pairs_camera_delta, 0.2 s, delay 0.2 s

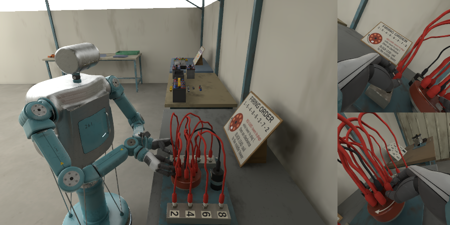R 24 243 900, 93 28 25, 13 39 -91, 10, tips 20 35 124, 23 61 125, 4 58 124. L 31 206 1045, 61 49 -62, -79 33 -51, 12, tips 19 -33 124, 23 -60 125, 5 -59 124. Base. Camera 699, -2 -91 -41

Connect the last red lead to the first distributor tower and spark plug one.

R: position x=+2 y=-1 z=+1 grip=-9 thumb thumb_x=+0 thumb_y=+22 thumb_z=-9 index index_x=-3 index_y=-18 index_z=-7 middle middle_x=+1 middle_y=+16 middle_z=+3 | L: position x=+3 y=-2 z=+0 rotation rx=-0.1 ry=+0.0 rz=-0.3 grip=-12 thumb thumb_x=+0 thumb_y=-25 thumb_z=-9 index index_x=-3 index_y=+18 index_z=-7 middle middle_x=+0 middle_y=+5 middle_z=-2 | base forward=+0 left=+0 turn_left=+0.0
